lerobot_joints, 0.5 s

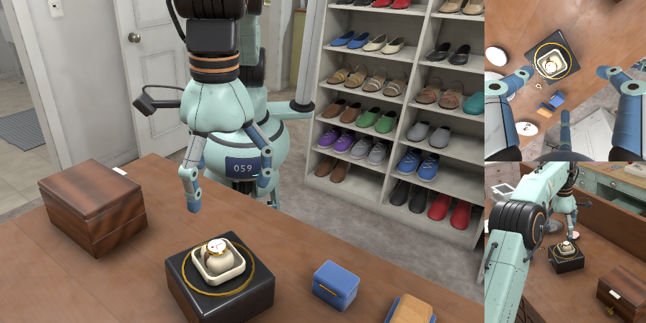R joints 11 37 46 2 88 -157, 602 -118 1125, 1 0 -100, -83 56 0, 106, tips 0 -61 147, 53 31 146, -53 30 147. Torso joints 268. Camera 1023 -135 1401, -86 10 -51, 12 99 0
{"j1.pos": 11.4, "j2.pos": 37.2, "j3.pos": 46.3, "j4.pos": 1.7, "j5.pos": 88.0, "j6.pos": -157.2, "grip.pos": 75, "thumb_x.pos": 0.0, "thumb_y.pos": -61.3, "thumb_z.pos": 146.6, "index_x.pos": 52.9, "index_y.pos": 30.5, "index_z.pos": 146.5, "middle_x.pos": -52.7, "middle_y.pos": 30.4, "middle_z.pos": 146.8, "t1.pos": 267.8}

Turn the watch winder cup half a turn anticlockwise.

{"done": true}
